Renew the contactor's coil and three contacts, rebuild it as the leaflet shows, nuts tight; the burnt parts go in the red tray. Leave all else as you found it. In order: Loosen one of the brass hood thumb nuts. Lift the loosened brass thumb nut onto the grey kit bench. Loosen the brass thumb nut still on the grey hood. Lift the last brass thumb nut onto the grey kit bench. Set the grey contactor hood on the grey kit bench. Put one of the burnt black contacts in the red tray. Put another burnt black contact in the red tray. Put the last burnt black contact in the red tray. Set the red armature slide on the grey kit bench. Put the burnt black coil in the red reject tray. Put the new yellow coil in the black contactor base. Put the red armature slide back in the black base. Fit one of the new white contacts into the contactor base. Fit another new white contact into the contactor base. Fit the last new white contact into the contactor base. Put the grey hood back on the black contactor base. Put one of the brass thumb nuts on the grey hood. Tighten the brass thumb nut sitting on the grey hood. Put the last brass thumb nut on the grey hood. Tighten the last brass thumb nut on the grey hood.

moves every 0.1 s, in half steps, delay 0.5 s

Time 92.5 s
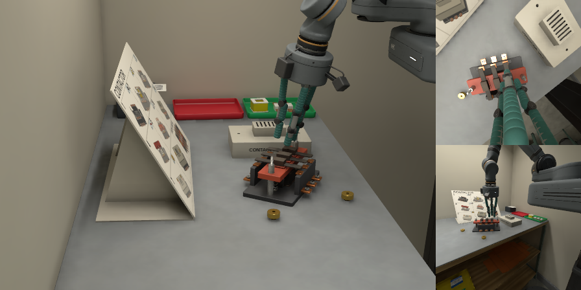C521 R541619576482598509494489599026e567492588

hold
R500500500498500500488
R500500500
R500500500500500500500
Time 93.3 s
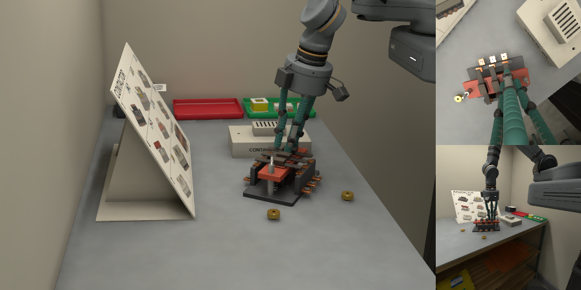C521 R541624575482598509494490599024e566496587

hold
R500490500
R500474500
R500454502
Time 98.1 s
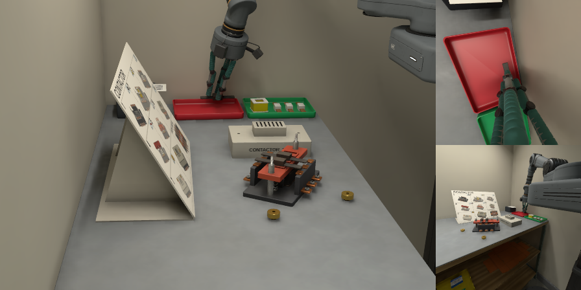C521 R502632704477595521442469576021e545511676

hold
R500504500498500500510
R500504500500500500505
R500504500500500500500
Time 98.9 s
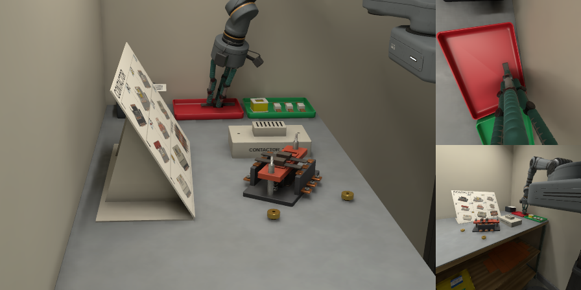C521 R502638704477595521442469576022e545515678

R502434492500502500500
R506420478498504500500
R515428446496508498500
R524444418494512498500
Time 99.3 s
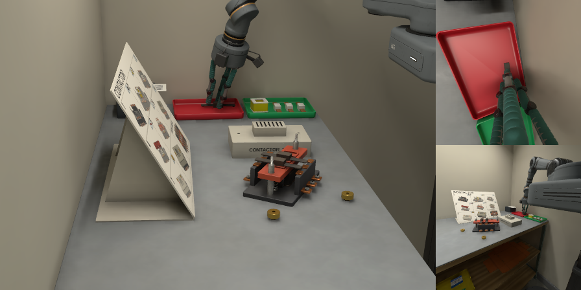C521 R502638704477595521442469576027e545515678

R528460399494512498500
R530470391494512498500
R532478391496512498500
R534482391494514498500
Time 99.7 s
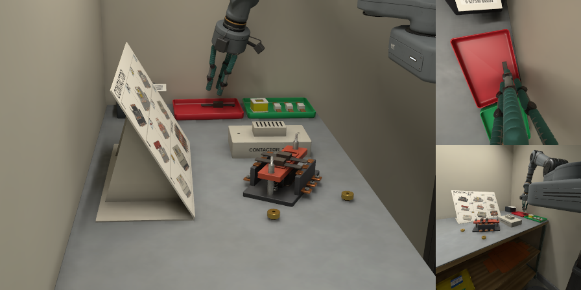C521 R502625702476595521444469577027e547504674

R534486391494514498500
R532490389494512498500
R532492389494512500500
R532492389494512500500
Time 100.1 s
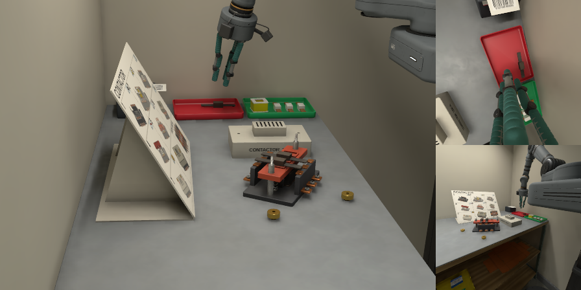C521 R507614682478596519450472582027e551492660

R534494391492512500500
R532496389492512498500e509486424
R532496391494512498500
R532498389494512500500
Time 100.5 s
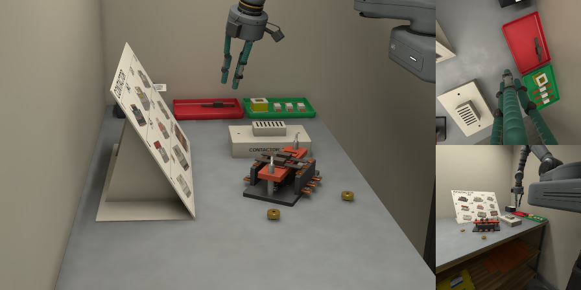C521 R513610659480596518458475587027e554486645

R532498389494512500500
R532498393494514500500
R530502391494512500500
R530504389494512500500
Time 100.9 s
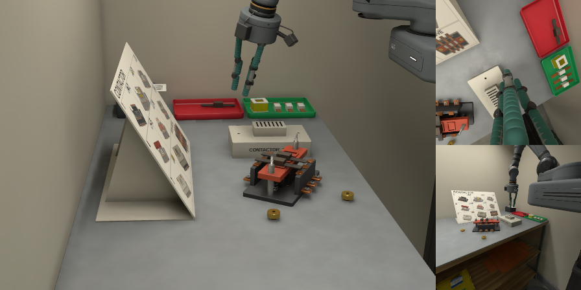C521 R520608635481597515467479592027e558483629

R530502393494512502500
R530502393494512502500
R530506393494512502500
R528510393494512500500
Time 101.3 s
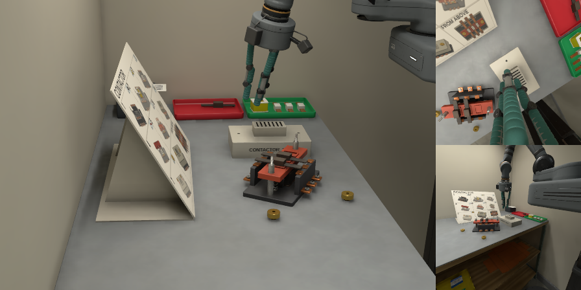C521 R526607612482597514476482596027e561482613

R524520412494510500500
R517532434494506502500
R509540466
R504540490498500500500
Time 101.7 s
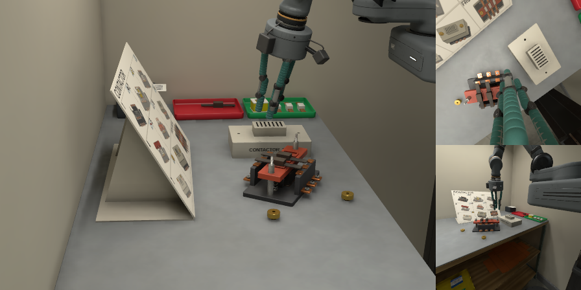C521 R532608588482598512485486598027e565483597

R500526502
R498510502
hold
hold
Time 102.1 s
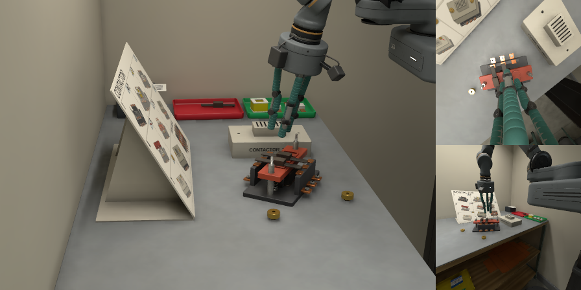C521 R537612568481598510493489599027e567487583

hold
hold
R498500502
hold
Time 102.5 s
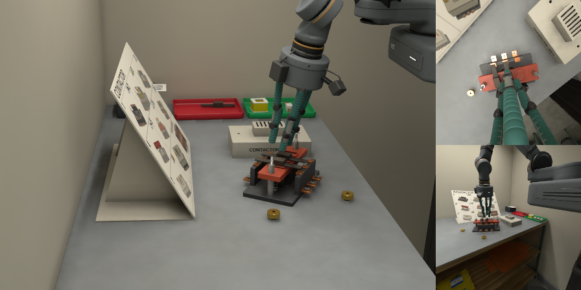C521 R537618567481598509493489599027e565492579

hold
hold
R500506500
R500512500
R500516500
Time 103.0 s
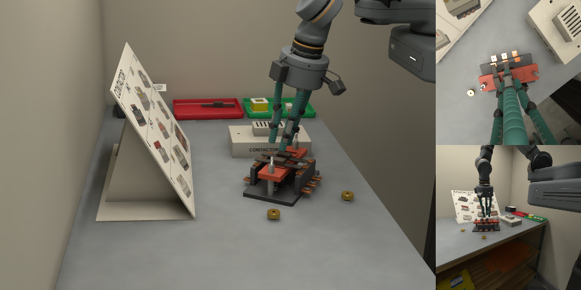C521 R537618567481598509493490599027e565492580

R500518500
R500518500
R500516500
R500510500
hold
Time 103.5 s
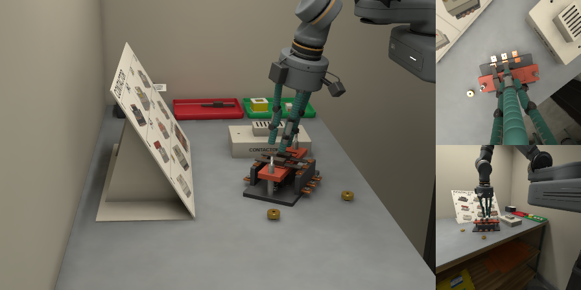C521 R537619567481598509493489599027e565493579

hold
hold
hold
R500500500500500500488
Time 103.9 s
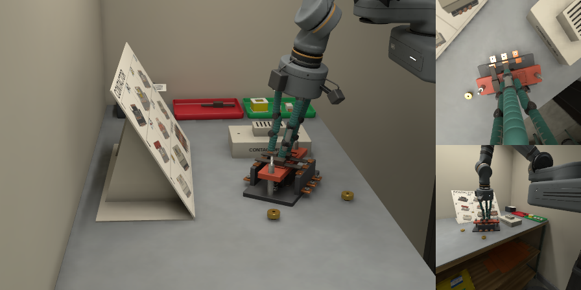C521 R537623567481598509493489599027e564496578

hold
hold
hold
hold
hold
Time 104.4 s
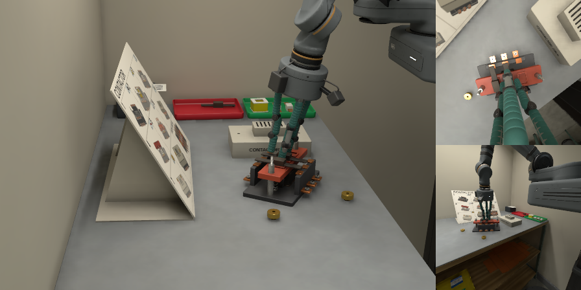C521 R537624567481598509493490599027e563496578

R500496500
R500484500
R500466500
R500444504
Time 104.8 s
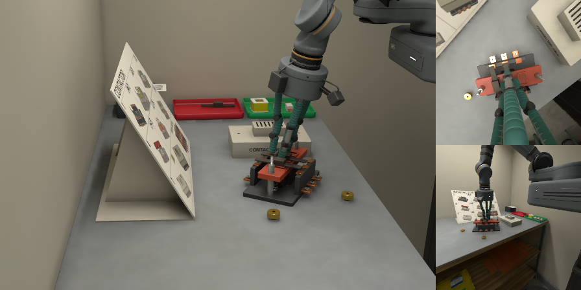C521 R537624567481598509493490599022e563496578

R498430512
R489448546500494500500
R478472582502490500500
R468488605500488500500
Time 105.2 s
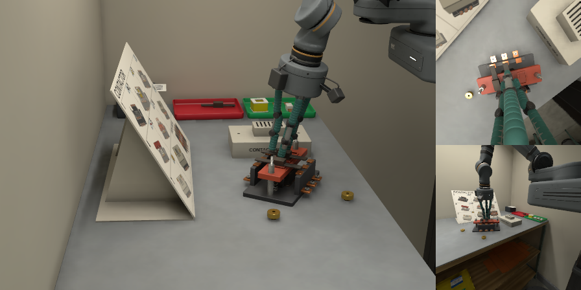C521 R537621567481598509493490599021e564495579

R468494607500488500500
R472498605502488500500
R472498601502488500500
R470500603502488500500
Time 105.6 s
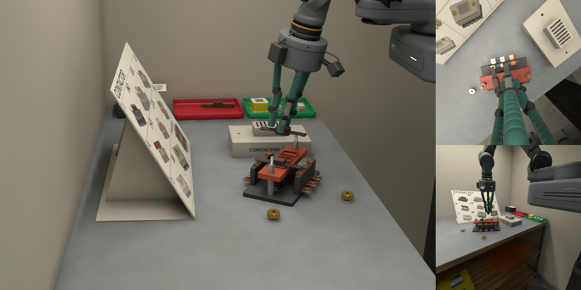C521 R536609574481598508490490599021e568485586

R470500603502488500500
R470502605500488500500
R470502603500488500500
R470502601502490500500
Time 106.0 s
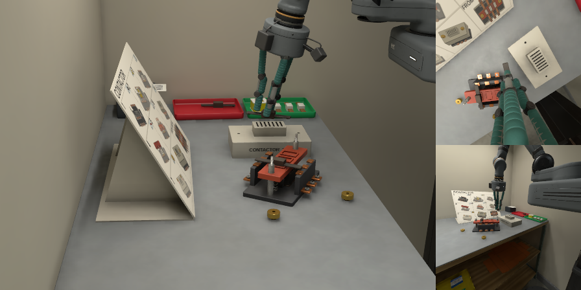C521 R529608597480598506481490598021e564482604

R472504597502490502500
R477502576502490502500
R481500558
R485500544500496500500e497506538
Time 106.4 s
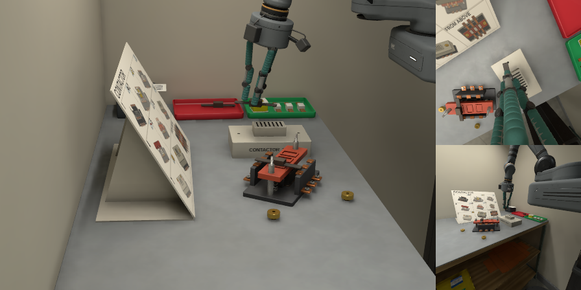C521 R523609619480598504472490595021e561482621

R485502540500494498500e501510544
R483504556500490498500
R480510580498488500500
R474514595498488502500
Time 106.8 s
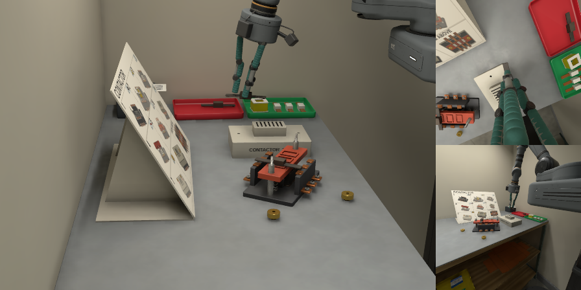C521 R519610638479598503465489593021e557483635

R472516599498486502500
R472516599500486500500
R472520599500486500500
R470526601502488502500
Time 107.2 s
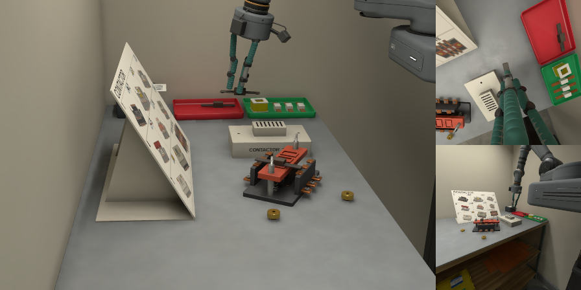C521 R515611649480598503461489591021e557485644

R470532599502488502500
R474538589502488502500
R479546572500488502500
R487548548500492502500
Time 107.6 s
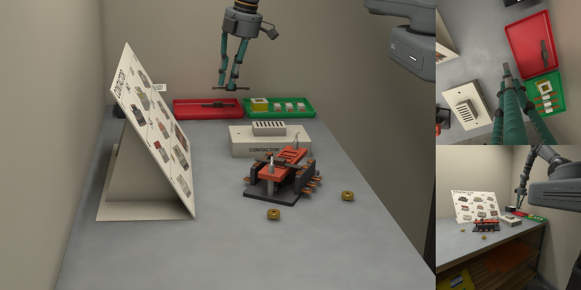C521 R509614671480598500452491587021e557492663

R494546522502496502500
R498534504
R500516498
hold
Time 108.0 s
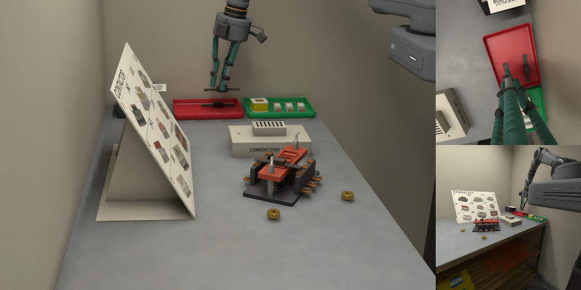C521 R504622691480598498445490583021e555503677

hold
hold
hold
hold
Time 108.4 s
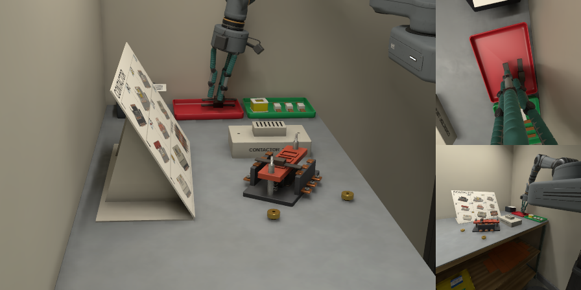C521 R503631696479598498442490581021e552512683

R500500498
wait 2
R500508502500498500500
R500518506
R500524506
R498526504
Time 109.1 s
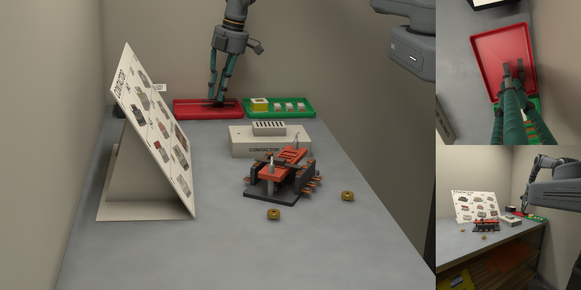C521 R503631696479598498442489581021e552512683

R500524500
R500518500
hold
hold
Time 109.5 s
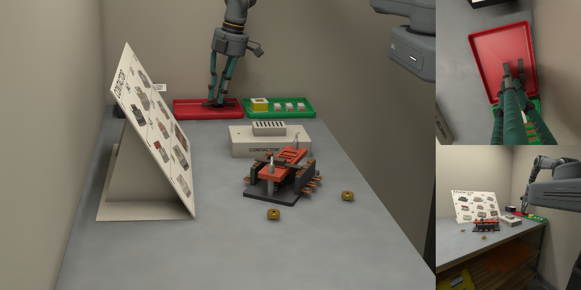C521 R503633696479598498442490581021e552514683

R500504500500500500510
R500504500500500500505
hold
hold
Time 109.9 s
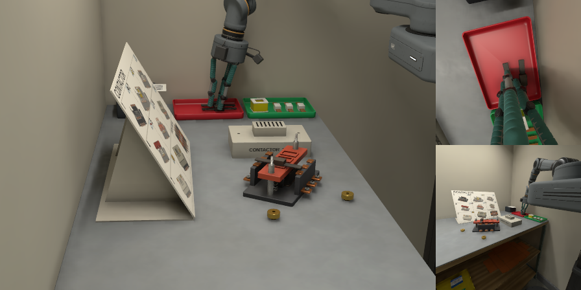C521 R503638696479598498442489580022e550518684

R500496500
R500478500
R500458500
R504436492500502500500
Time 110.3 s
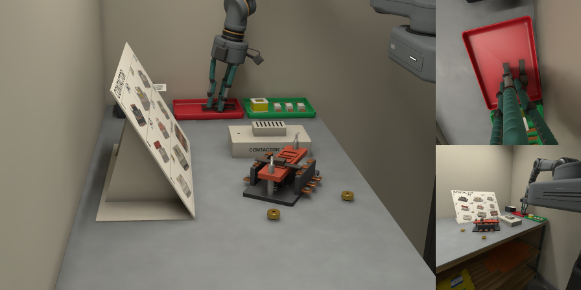C521 R503638696479598498442489580027e550518684

R508424476500504500500
R513430444500508498500
R518448414500512498500
R522462398500512498500
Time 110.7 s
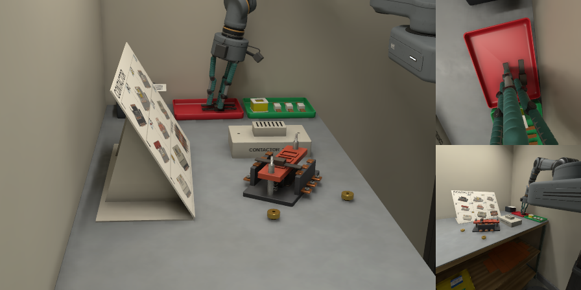C521 R503635696479598498442489580027e551517684

R526470393500512498500
R526476395498512498500
R526480393498512500500
R526484393500512500500
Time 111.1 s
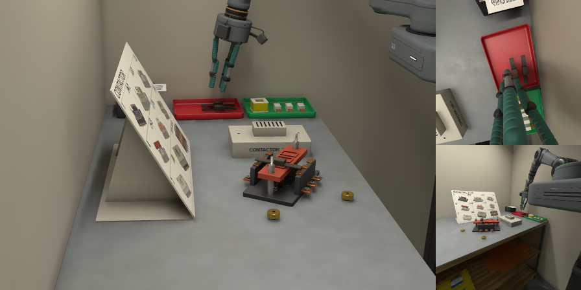C521 R505620688479598499446489583027e555504679

R526486393500512498500
R524488398500512498500
R522490402500512498500
R522492406500512498500
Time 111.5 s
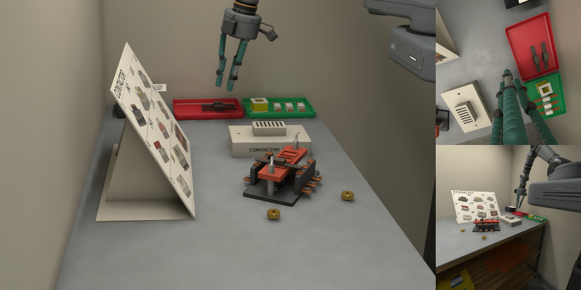C521 R510614665479598500453489588027e556493662

R522496414500512500500e511492432
R522496414500512500500e517498444
R526496403500512500500
R526496393500512500500
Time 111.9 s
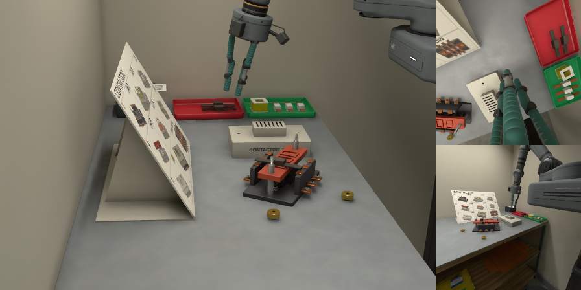C521 R515611643479598502461490591027e555485644

R526500389500512500500
R526500389500512500500
R528500393498514500500
R528502393498514500500
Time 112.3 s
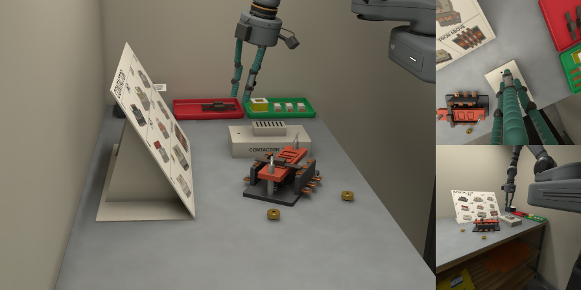C521 R519609623480598504469490594027e557483628

R526504391498512500500
R526504391500510498500
R526504391500512498500
R526510399498512500500
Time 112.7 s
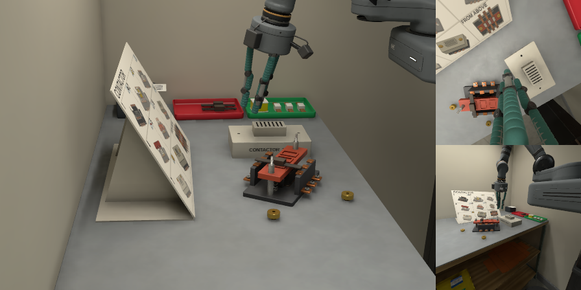C521 R524609599480598506477489597027e561483611

R522518414498510500500
R515528438500506500500
R505538468
R500538492
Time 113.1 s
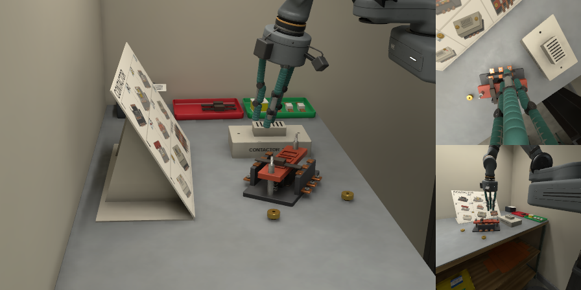C521 R529609576481598508486489598027e564485593

R500520502
R500504502498500500500
hold
hold
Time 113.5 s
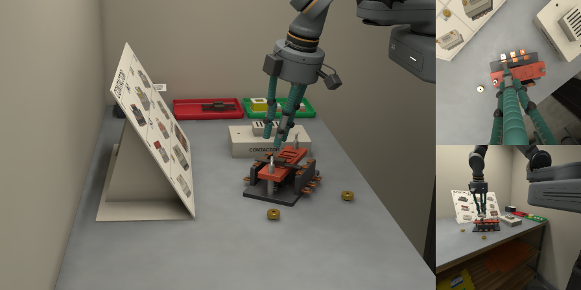C521 R533614559481598510493489599027e566491578

R498508500
R498516502
R500524500
R500528500
